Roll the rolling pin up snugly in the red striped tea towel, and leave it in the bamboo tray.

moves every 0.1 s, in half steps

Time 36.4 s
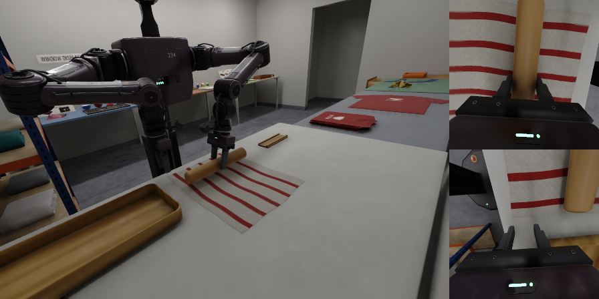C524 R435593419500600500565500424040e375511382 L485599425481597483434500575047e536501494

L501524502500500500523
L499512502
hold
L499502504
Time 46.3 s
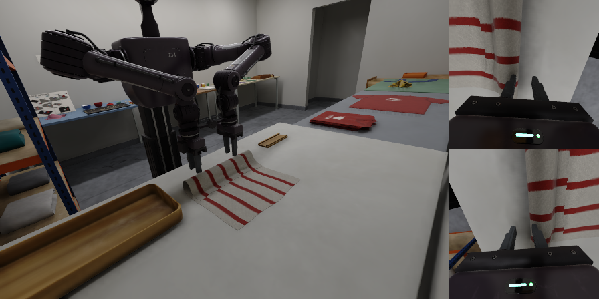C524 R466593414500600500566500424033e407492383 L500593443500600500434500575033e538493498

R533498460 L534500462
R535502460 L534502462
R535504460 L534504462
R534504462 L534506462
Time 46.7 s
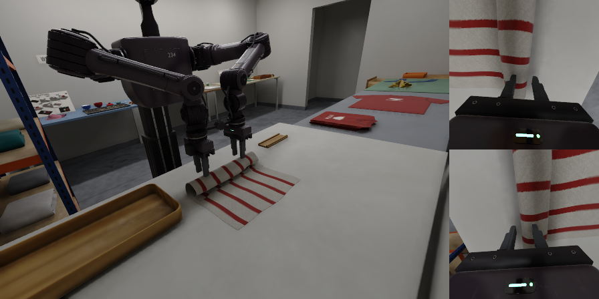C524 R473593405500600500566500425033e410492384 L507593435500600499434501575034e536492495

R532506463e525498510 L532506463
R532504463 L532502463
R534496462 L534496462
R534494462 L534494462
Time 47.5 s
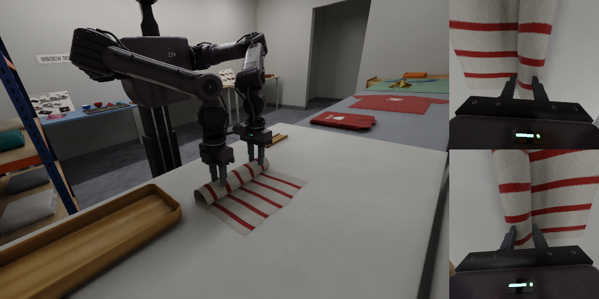C524 R487592389500600500566501425034e421492389 L521592419500600500434500575034e530492485

R527486470 L527488470
R514468484 L514470484
R481468521 L479470524
R444484564 L446484563
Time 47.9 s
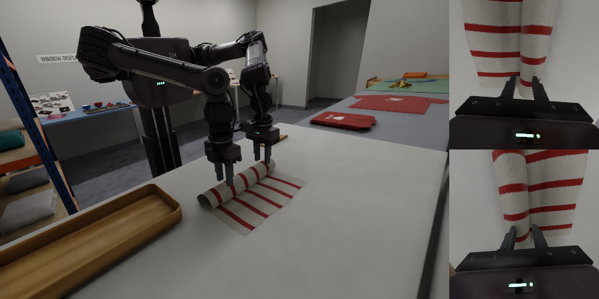C524 R491588385500600500566501425034e422490390 L525589415500600500434500575034e530491484

R428494581e450490476 L430494580
R434498573 L435496575
R462500543 L462500545
R488502516 L487502514
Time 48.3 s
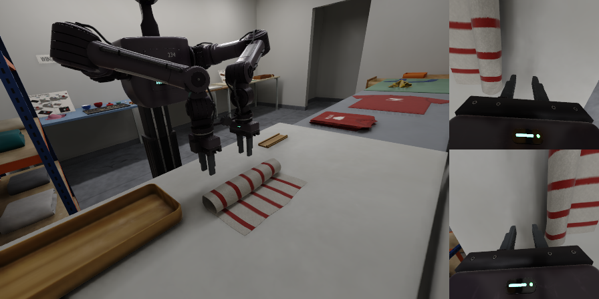C524 R478587400500600499566499425034e412489386 L512588429501600499434501575034e535490494

hold
L500500500
hold
hold
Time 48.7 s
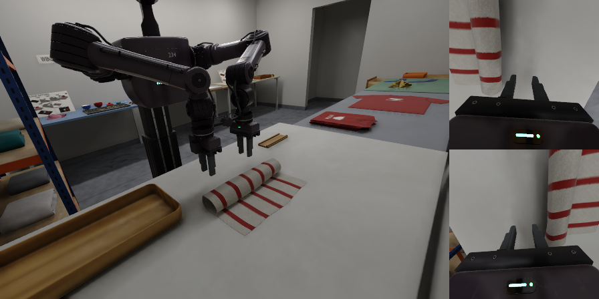C524 R479588399500600500566500425034e412489385 L512588429500600500434500575034e535490494

L497496505
hold
R499500502
hold
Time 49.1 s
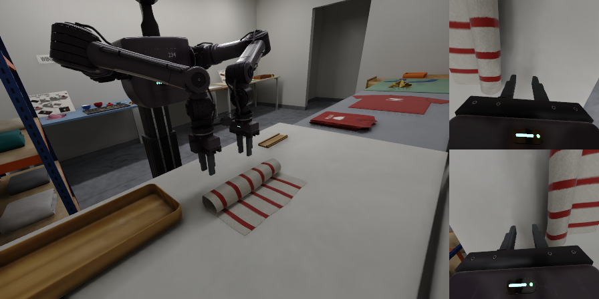C524 R478588400500600500566500425034e412489385 L512588429500600500434500575034e535490494

hold
hold
R516498481500502500489 L514498482500500500489
R533498460 L533500460
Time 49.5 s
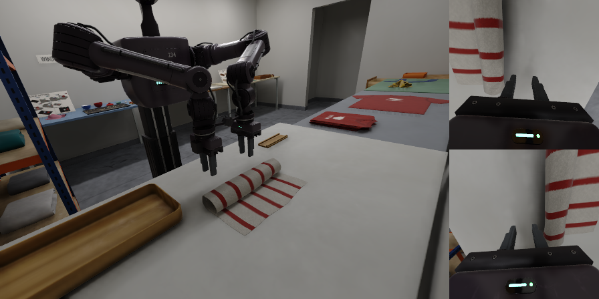C524 R481587397500600500566500425034e413489386 L515587426500600500434500575034e535490493

R541500450 L541500452
R538504455 L538504457
R522520474 L523522476e482512472
R508534490498500499500 L508536492e489518480
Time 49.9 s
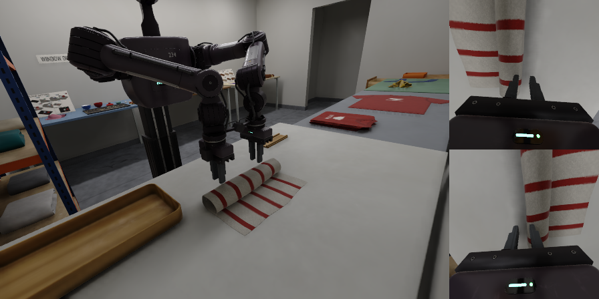C524 R488591389499600501566501425023e419491388 L522591419500600500434499575023e531491487

R511524487 L511522487e486516479
R524502473 L524502473e478508471
R532496463497500497500 L532496463497500497500
R533500460495500495500 L536498462495500495500
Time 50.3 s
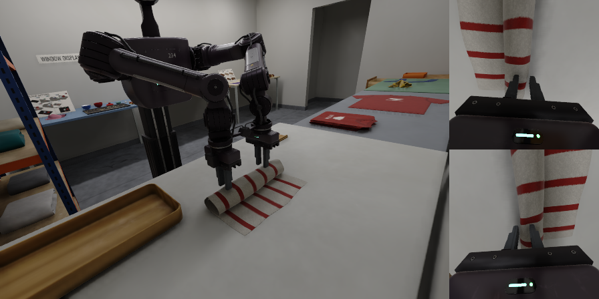C524 R493592382501600499566498425022e424493391 L527593412501600499434502575023e528493482

R534500462492500492500e524500514 L534500462492500492500
R532500463487500489500 L532500465487500489500
R530498463485500489500 L530496465486500487500
R530494465487500489500 L532494465486498487500
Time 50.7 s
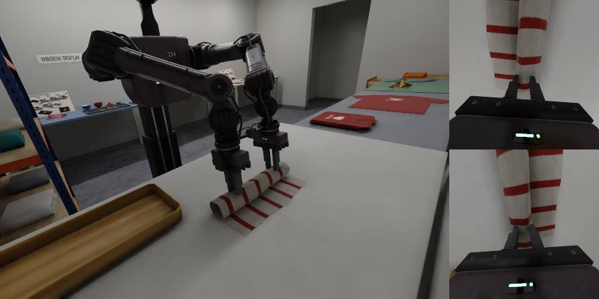C524 R501592374508599490565487425023e427493393 L534592404509599490435513575023e526494480

R532496463486500487500 L534494462486500487500
R533496460486500487500 L534496462484500488500
R534498462484500488500 L534500462484500488500
R530498465486500487500 L532498465487500489500
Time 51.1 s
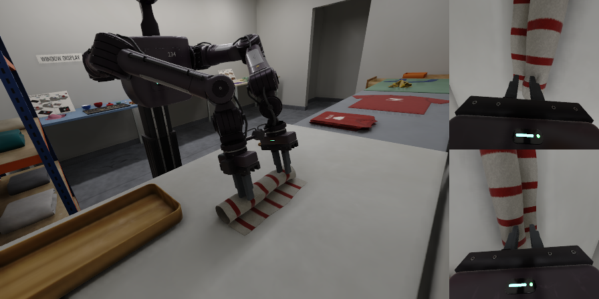C524 R508591365517596479563473427022e428494394 L542591395518596479437527572022e525495479

R526480473492500492500 L524482473
R512462482498500499500 L513464486
R477470516508500506500 L486468526508500506500
R438490549516500514500 L462490568516500514500
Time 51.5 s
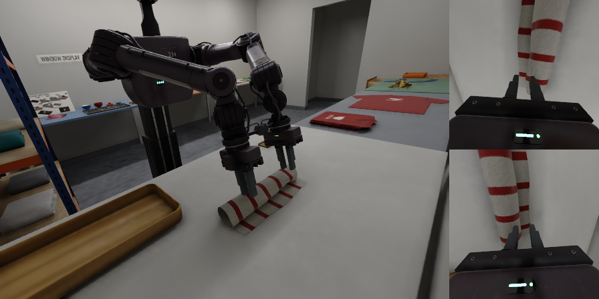C524 R507587365516597482564476427023e428492394 L543587396516597482436524573023e525493478

R421502564521500519500e478488487 L447502584519500518500
R426502558521500517500 L451504581521500517500e513492517
R454502537513500511500 L470502551513500511500
L490500517505500505500
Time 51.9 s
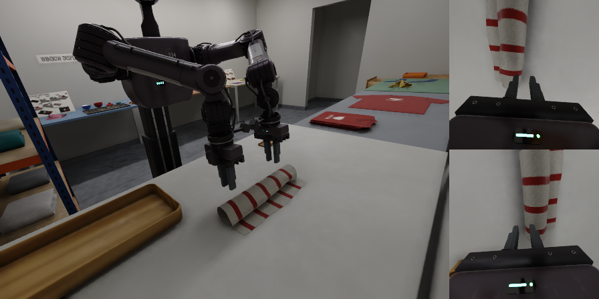C524 R495587374506600493565491425023e422490390 L535587409506600493435510575023e529490484

hold
L499500502
hold
hold
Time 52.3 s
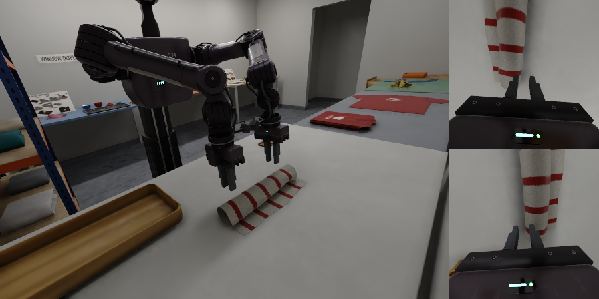C524 R495587374506600493566491425023e422490390 L535587409506600493435509575023e529491484

hold
R498498501
hold
hold
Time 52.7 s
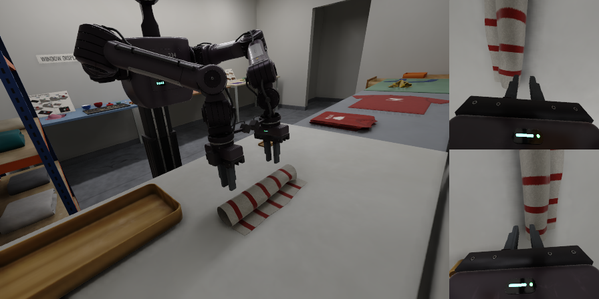C524 R495587374506600493566491425023e422490391 L535587409506600493435509575023e529490484

L499498502
hold
R499512502501500502500 L499512502
R500536500503500503500 L502536499502500501500
R508540492498500499500 L510538489499500498500
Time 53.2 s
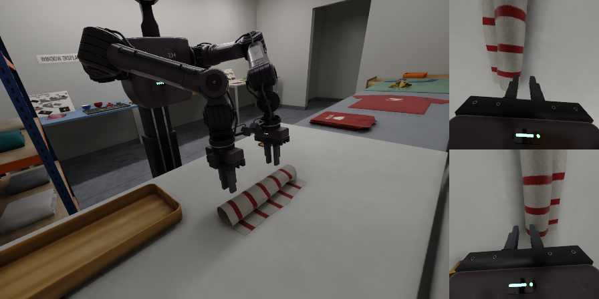C524 R496591374505600494566493425023e425492391 L535591409505600494434508575023e528493482

R522520474489500490500 L524518471489500490500
R532500463484500486500 L532500463482500486500
R533500460484500486500 L536498462482500486500
R535496458484500486500 L537494459484500486500
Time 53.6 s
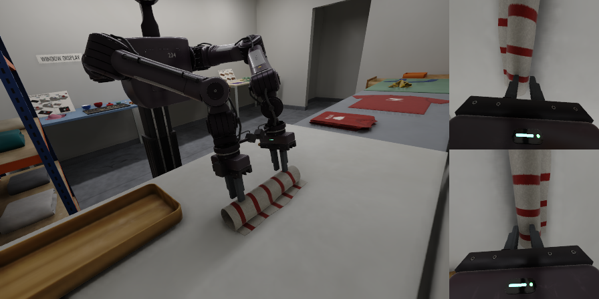C524 R502593367513598484564479426023e426495392 L542593401514598484436521574023e527495481

R535492458484500486500 L535492460486500487500
R535488460484500486500 L535488460484500488500
R535488460484500488500 L535486460484500486500
R535490460484500488500 L535490460484500486500e485508483
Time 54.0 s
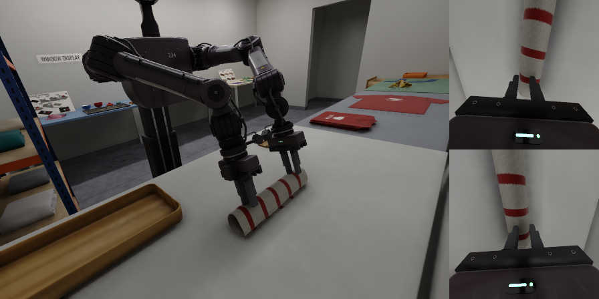C524 R510591357523594473562465430023e427496393 L550591392523594474438535570023e526496480

R535496458484500486500 L537496459484500488500
R530502465487500489500 L530502465487500489500
R521504476492500492500 L521506478492500492500
R512494484 L510506491
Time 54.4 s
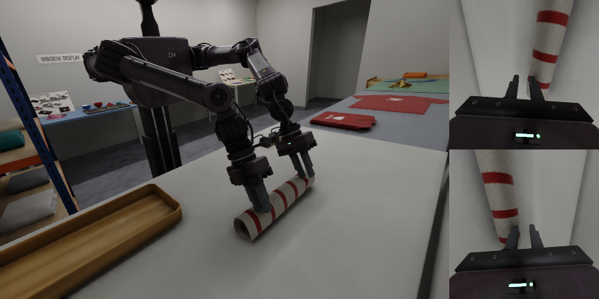C524 R517590349530588465558453433022e429498395 L557590384531588465442547567022e524498477

R511472487 L500504500498500499500
R517466508504498499520
R519480549514494496500e513490511 Le497508495
R519496580522492496540
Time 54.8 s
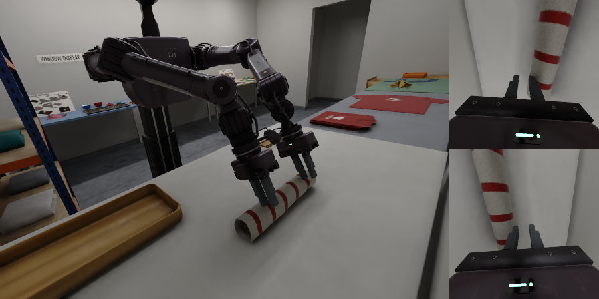C524 R521586352532590469559456433028e431496396 L557590383532588464442548566022e524498477

R521500588524492496536
R520502586522494496536
R517500574520494497500
R511498551514494496500
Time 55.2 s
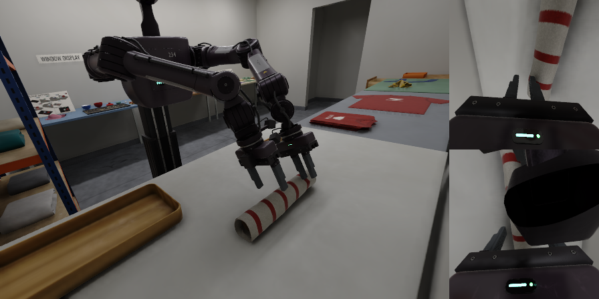C524 R526586370536592486561465429078e431496396 L557590383532588464442548566022e524498477

R504498522506498498500
hold
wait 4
R496500501
hold
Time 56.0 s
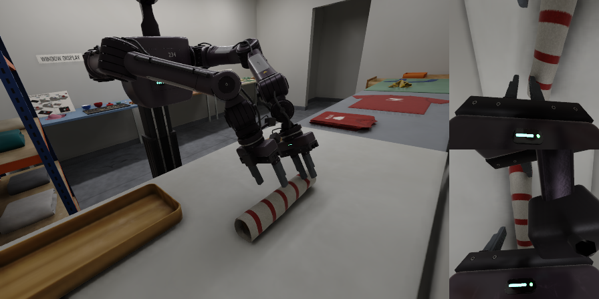C524 R526586372537592489562467429078e431497396 L557590383532588464442548566022e524498477

R498500501
hold
hold
R506522500499500498497
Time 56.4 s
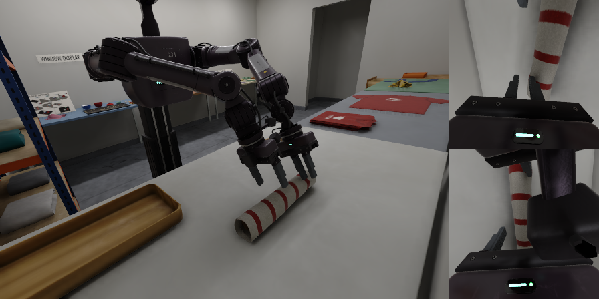C524 R527586372537592489562467429078e431497396 L557590383532588464442548566022e524498477

R516544498499498498500
R520552497
R519544495 L497500505
R512536499 L502482499
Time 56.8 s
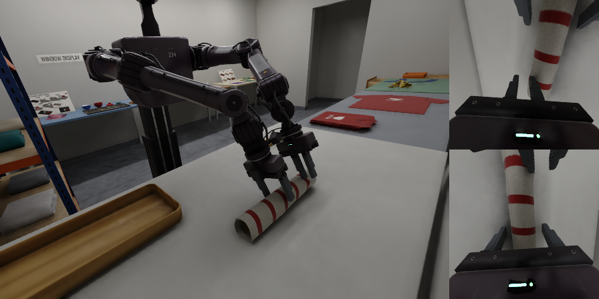C524 R531598371537592489563467429075e438505402 L557590383531588464442548566022e524498477

R506524500 L505466495
R502510499 L501470496
R496502501
hold
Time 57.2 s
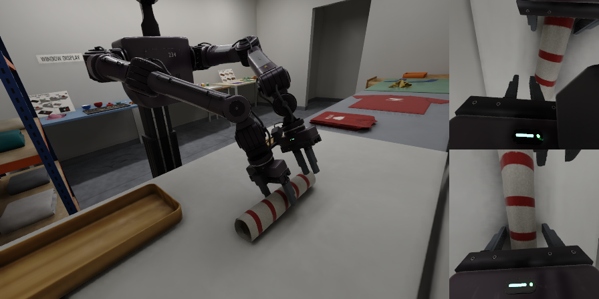C524 R533600370537592489562466429075e441509406 L558585382531588464442548566023e524496477

R493498504500500500464
L499498502
hold
hold
hold
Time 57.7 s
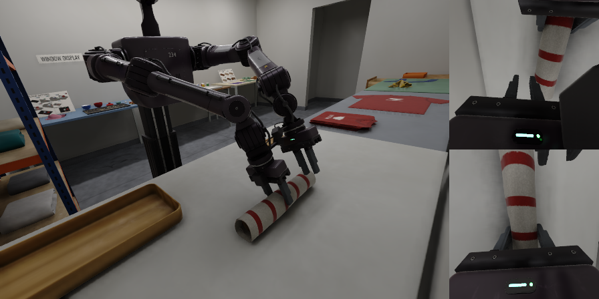C524 R533600370537592489562467429050e440509406 L558585382531588464442548566023e524496477

hold
R493492504 L502494506
R486462508 L519472524
R475428508 L536452544502500501500
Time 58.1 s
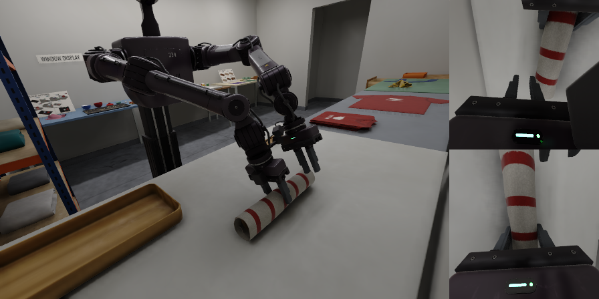C524 R532598371537592489563467429050e438506403 L560583384531588464442548566023e525495479

R454412499e449436445 L534450568508500506500
R431418489e435438447 L520462586513500511500e526464543
R414432473e421450448 L508476593516500514500
R409446466e421462456 L501484593519500516500
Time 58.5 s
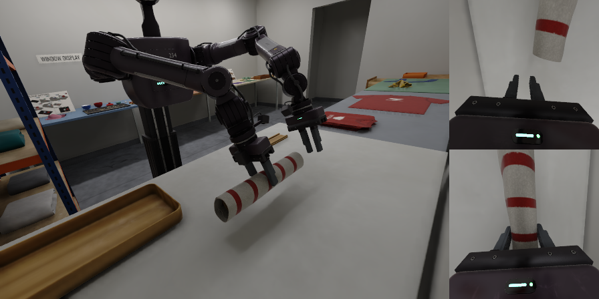C524 R519581368537592489562466430050e422492390 L566575401525593472439538570023e533486490

R402462465e420474463 L499490585519500516500
R400472466502500501500e418480470 L499492568516500512500
R397484471e417486476 L498496542
R396490473503500503500e417490482 L498498515503500503500
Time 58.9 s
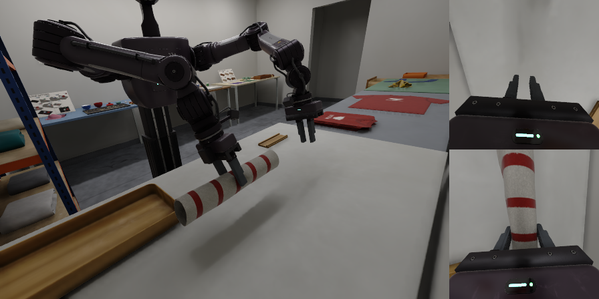C524 R498575361537592490563467429050e402487383 L566573415517597481437525573023e536482497

R394496474503500503500e422498487
R395498471503498503500e424498493
R395500471503498503500e427496498 L497498503
R396498473503498503500
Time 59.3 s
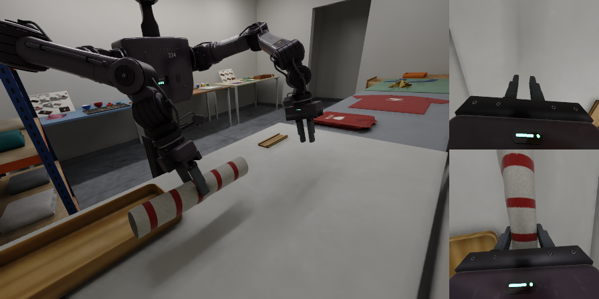C524 R475576354535594492564471429050e382486381 L566573415516597482436524573023e536483497

R396496475503500503500
R396498475503500503500
R398498475503498503500
R396498475503498503500
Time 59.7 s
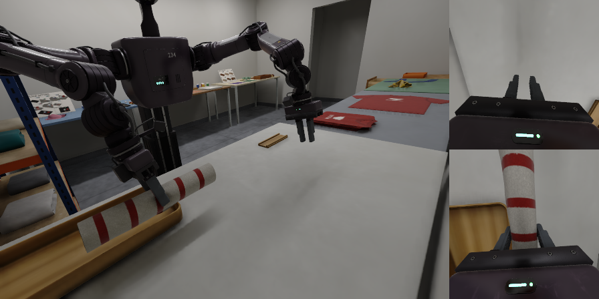C524 R452576348532594495565474429050e365487383 L566573415516597482436524573023e536483497

R398496475502500501500
R398498475503500503500
R396498475503500503500
R400496474503500503500
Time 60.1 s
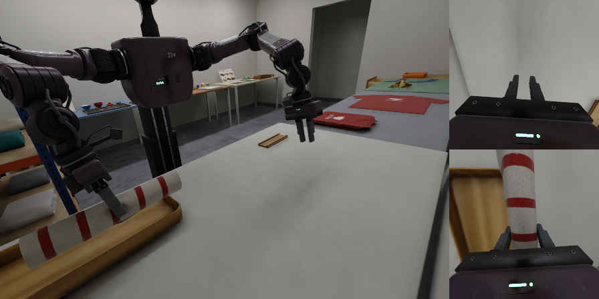C524 R430576342531595497566477429050e351490388 L566573415516597482436524573023e536483497

R410496478503498503500
R428496484
R459496492
R485496500
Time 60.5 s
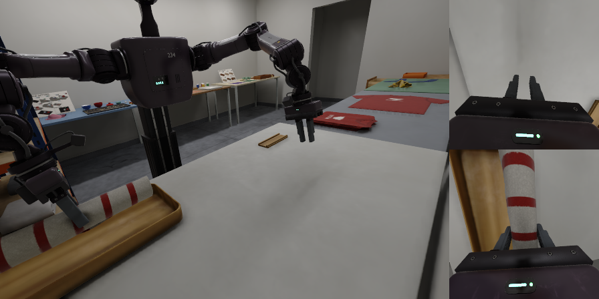C524 R414577337530595499567479429050e344492392 L566573415516597482436524573023e536483497

hold
hold
hold
hold
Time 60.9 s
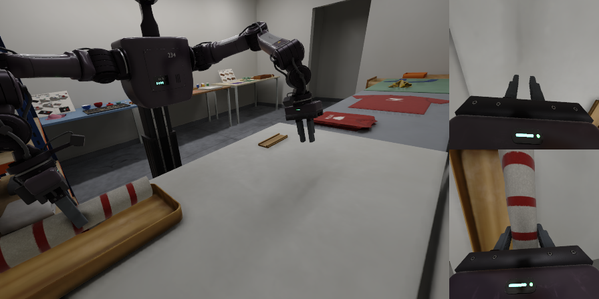C524 R414577337529596499567479429050e344492392 L566573415516597482436524573023e536483497

R502494506
hold
hold
hold
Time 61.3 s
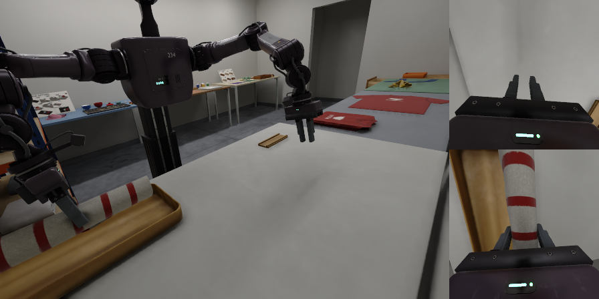C524 R414576337529596499567479429050e344492392 L566573415516597482436524573023e536483497

R501530504
R500564506500502500500
R493574512
R485564520
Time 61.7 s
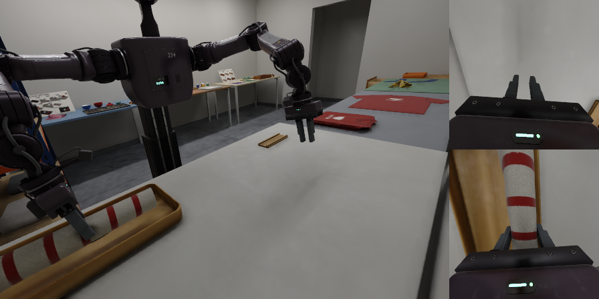C524 R414588338529596499567479428050e345494391 L566573415516597482436524573023e536483497

R474548534
R465534542
R465524540
R472516534
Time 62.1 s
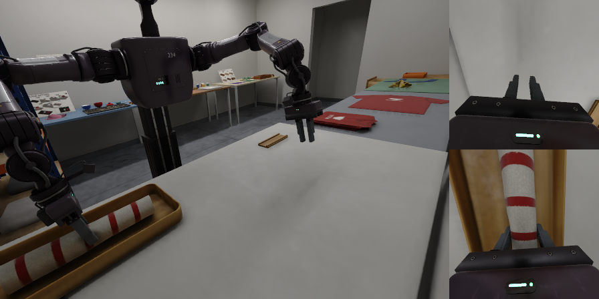C524 R407598346529596499566479428050e339498395 L566573415516597482436524573023e536483497

R485506520
R496500507
hold
hold
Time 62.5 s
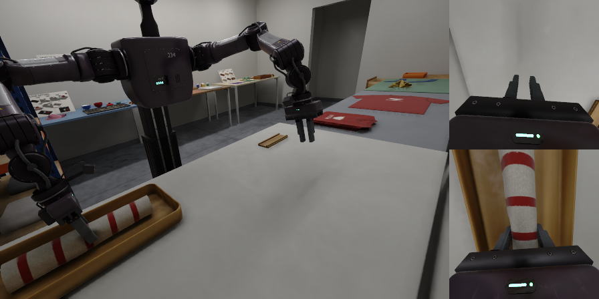C524 R405599348529596499566479428050e337498397 L566573415516597482436524573023e536483497

R501498502500500500526
hold
hold
hold
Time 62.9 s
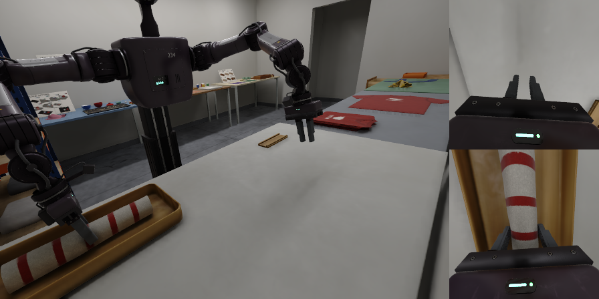C524 R405599348529596499566479428057e338498396 L566573415516597482436524573023e536483497

hold
R499498504
R497492505
R486460504
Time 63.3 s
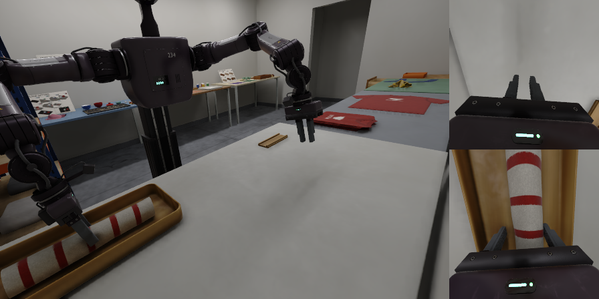C524 R405599348529596499566479428076e337498397 L566573415516597482436524573023e536483497

R480424503
R485402500497502497500
R495396497492504494500
R504404493490504492500
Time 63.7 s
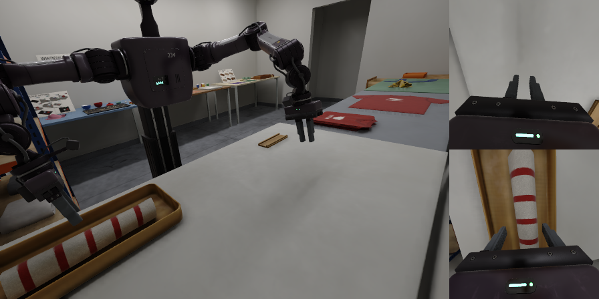C524 R402580347532595496565475428076e330500403 L566573415516597482436524573023e536483497

R510420491492502492500
R509454496495502495500
R506484500 L501500502
hold
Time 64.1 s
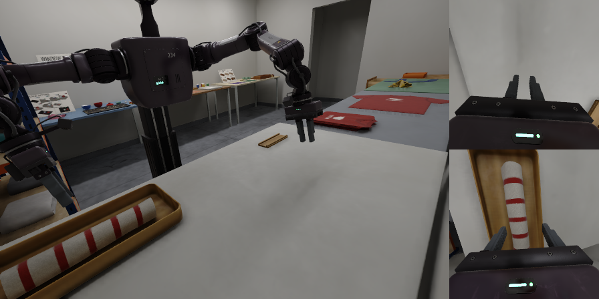C524 R404569345535593491562469428076e328500405 L566573415516597482436524573023e536483497

R499498502
hold
hold
hold
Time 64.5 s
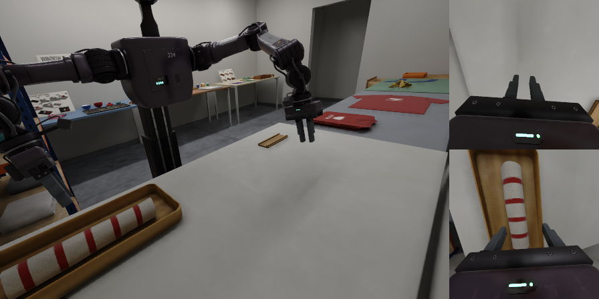C524 R404569345535593491562469428076e328500405 L566573415516597482436524573023e536483497

hold
hold
hold
hold
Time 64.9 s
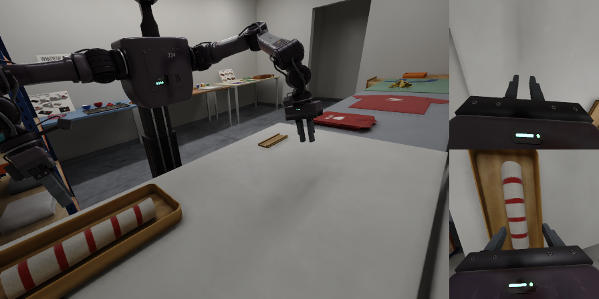C524 R404569345535593491562469428076e328500405 L566573415516597482436524573023e536483497

hold
hold
hold
hold
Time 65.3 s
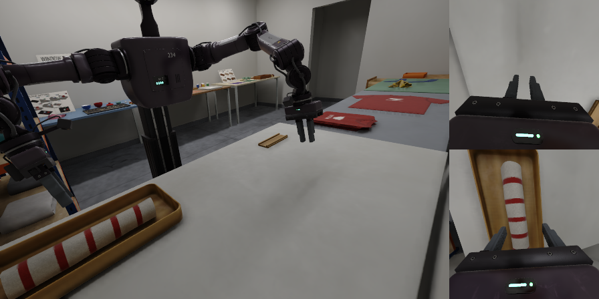C524 R404569345535593491562469428076e328500405 L566573415516597482436524573023e536483497

done
